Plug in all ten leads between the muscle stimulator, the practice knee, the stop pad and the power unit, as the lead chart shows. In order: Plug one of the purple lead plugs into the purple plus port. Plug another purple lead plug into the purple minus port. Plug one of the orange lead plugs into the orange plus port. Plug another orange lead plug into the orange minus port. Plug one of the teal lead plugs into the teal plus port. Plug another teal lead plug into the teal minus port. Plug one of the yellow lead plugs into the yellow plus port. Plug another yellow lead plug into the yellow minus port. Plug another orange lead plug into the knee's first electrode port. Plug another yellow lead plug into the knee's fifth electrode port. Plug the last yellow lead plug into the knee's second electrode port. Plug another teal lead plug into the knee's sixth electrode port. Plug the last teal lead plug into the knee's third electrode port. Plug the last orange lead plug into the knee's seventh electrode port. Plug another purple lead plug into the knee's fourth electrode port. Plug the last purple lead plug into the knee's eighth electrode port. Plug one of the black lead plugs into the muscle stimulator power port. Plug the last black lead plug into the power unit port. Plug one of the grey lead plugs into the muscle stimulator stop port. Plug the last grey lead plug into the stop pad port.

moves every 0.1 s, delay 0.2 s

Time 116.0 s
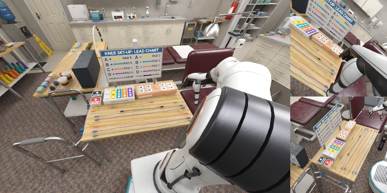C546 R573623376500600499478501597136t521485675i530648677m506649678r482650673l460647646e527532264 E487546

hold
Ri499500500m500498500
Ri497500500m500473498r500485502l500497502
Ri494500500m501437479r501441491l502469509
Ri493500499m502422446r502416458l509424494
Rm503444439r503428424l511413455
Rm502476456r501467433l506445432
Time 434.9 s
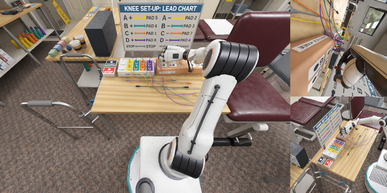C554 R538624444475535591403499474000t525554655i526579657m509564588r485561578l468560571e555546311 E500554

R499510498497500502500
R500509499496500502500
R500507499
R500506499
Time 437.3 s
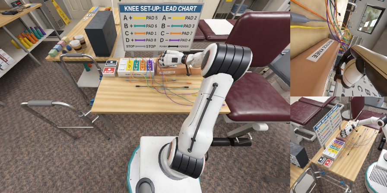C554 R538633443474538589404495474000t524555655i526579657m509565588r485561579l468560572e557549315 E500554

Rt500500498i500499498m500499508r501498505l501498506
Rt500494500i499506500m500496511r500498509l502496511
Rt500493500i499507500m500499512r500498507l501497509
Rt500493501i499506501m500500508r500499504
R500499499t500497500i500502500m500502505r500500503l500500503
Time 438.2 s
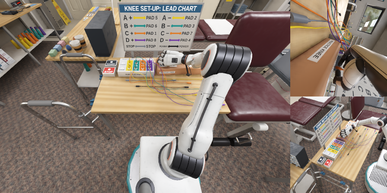C554 R538634443474539589404495474006t524547654i525587657m509562605r486558591l469555584e557549315 E500554

R499485500500499501500
R500487499500498501500
R501493499500499500500
hold
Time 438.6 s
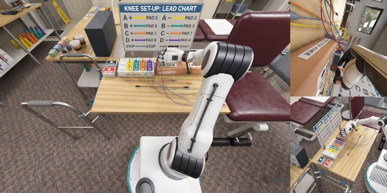C554 R537629444473539588404494473005t524548654i525586657m509562605r486557594l470556585e556548314 E500554

hold
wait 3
Rt500504500i500495500
R499499500
Rt500504500i501495500
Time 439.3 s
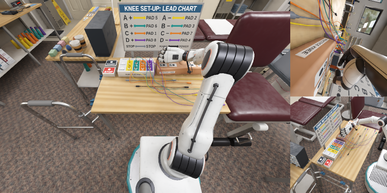C554 R537628444472539588404494472005t524548654i525586657m509562605r486557594l470556585e556548314 E500554

Rt500503500i501495500
Rt500503500i501495500
Rt500503500i500495500
Rt500504500i500495499
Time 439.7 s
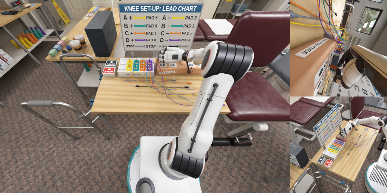C554 R537628444472539588404494472000t524553655i526579657m509562605r486557594l470556585e556548314 E500554

Rt500499500i500499499
Rt501503498i501495497m500500499r500500499l500500499
Rt501504498m500500497r500500497l500500498
Rm500500496r500501497l500500497
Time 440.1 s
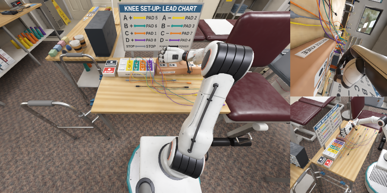C554 R537628444472539588404494472000t524554655i526577657m509562605r486557594l470556585e556548314 E500554

Rr500501497
hold
Rl501501499
R500500499m499500499
hold
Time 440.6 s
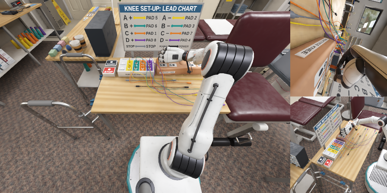C554 R537628444472539588404494472000t524554655i527575656m509562601r486558590l470556581e556548314 E500554

R500502499
R501504498
R501506498
R500507498
R500510498t501505498i501495498m500500499r500500499l500500499
R501512497
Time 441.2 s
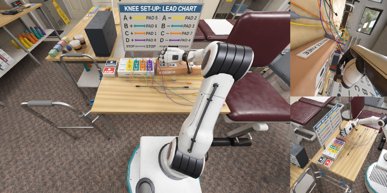C554 R537629444472539588404494472000t524555655i527575656m509562601r486558590l470557581e556548315 E500554

R501512498t502506497i501494497m500500498r500500498l500500498
R499509500
Rt502507497i502493497m500500498
hold
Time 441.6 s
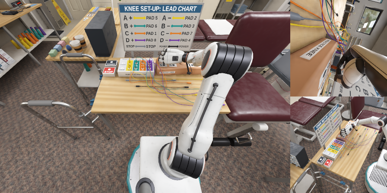C554 R537630443472539588404494472000t524555655i526575656m509562600r486558589l470557580e557549315 E500554

R500509499t502508496i502492496m500500498r500501498l501500499
hold
Rt501509495i501490495l500501498
hold
Rt502510495i502489495m500500498r499500499
hold
Rt502512494i502488494r499501498l501500499
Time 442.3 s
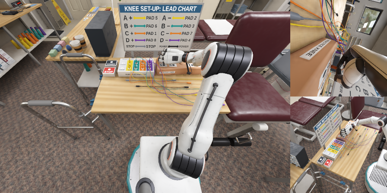C554 R537630444472539588404494472000t523555654i526575656m509562597r486559586l469557577e557549315 E500554

hold
Rt502513494i502487493m500500499
R499507499t502506497i502493497
R499503500t501500500i501500500m500500501r500499501l500500501
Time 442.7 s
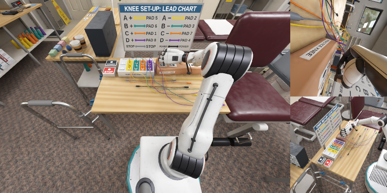C554 R537630444472539588404494472000t523555655i526575656m509562595r485559584l469558576e557549315 E500554

R502500494t499499500i499501500m500500501
R505495484t499498500i499502500
R511489473499498498500t499497500i499503500
R517485464496495494500t500494500i499507500m500500503r500500503l500499502
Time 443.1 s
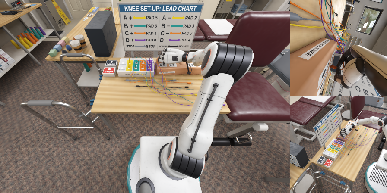C554 R537630443472539588404494472000t525555655i528576657m509562595r486558585l469558577e556548314 E500554

R519488465494493490500t501496500i499507500m500499506r500499506l501498504
R516493472492491488500t501498500i499505500m500499507r500499507l501498504
R514496478490490487500m500500506r500499504l501499504
R513496480489490486500r500500503
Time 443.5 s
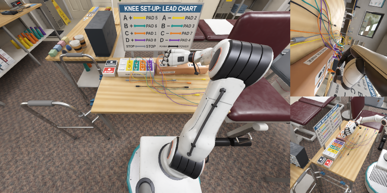C554 R543625429471545584406501467001t524550655i526582657m509562598r486558588l469556579e556542305 E500554

R514496479490490486500m500500503l501500503
R513497480490490486500
R513498480490490486500r500500501
R512498480490490486500
